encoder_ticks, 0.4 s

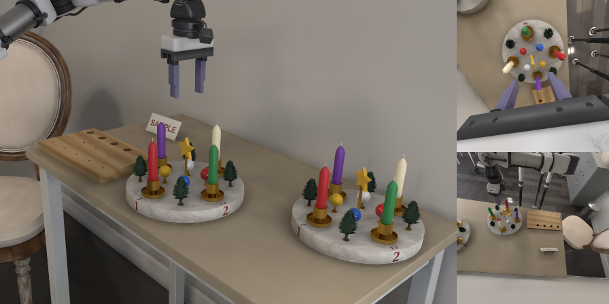R joints -14 113 82 96 66 95 15, 631 -308 261, 0 -1 -100, -98 17 0, 60. Torso joints 611. Base. Camera -251 -1058 575, 76 54 -37, 59 -80 5
1887,3336,2976,3144,2799,3126,2219,60,611,0,0,2048

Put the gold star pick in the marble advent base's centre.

done
